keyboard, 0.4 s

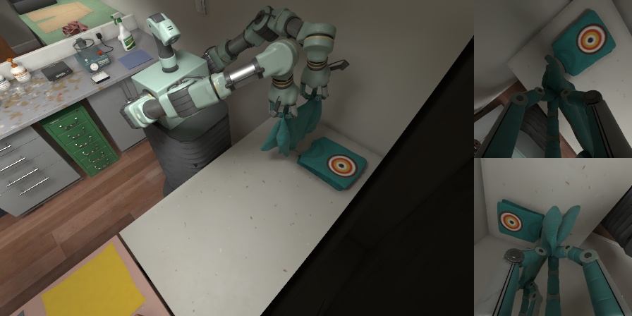R 131 576 636, 15 97 16, -60 -4 80, 2, tips 0 -10 143, 7 5 142, -7 5 143. L 243 574 720, 15 97 19, 61 6 -79, 0, tips 0 12 144, 4 -4 141, -5 -3 143. Base. Camera 901, -4 78 62, 100 6 0

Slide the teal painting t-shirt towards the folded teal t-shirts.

R> a5 s3 z21 L> a4 r2 s3 z25 B -7 -54 -6.6
